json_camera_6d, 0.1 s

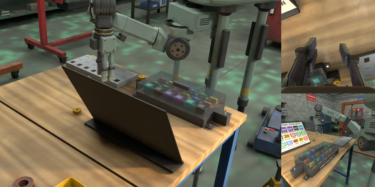R -133 -74 1199, -6 88 47, -53 -43 73, 48. Base. Camera 1487, 5 -88 -47
{"arm": {"position": [-0.133, -0.074, 1.199], "rotation": [-0.846, 0.206, -0.491, -0.529, -0.431, 0.731], "gripper": 0.048}, "base": [0.000, 0.000, 0.000]}

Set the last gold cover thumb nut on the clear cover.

{"arm": {"position": [-0.161, -0.061, 1.177], "rotation": [-0.750, 0.263, -0.606, -0.658, -0.388, 0.646], "gripper": 0.048}, "base": [0.000, 0.000, 0.000]}
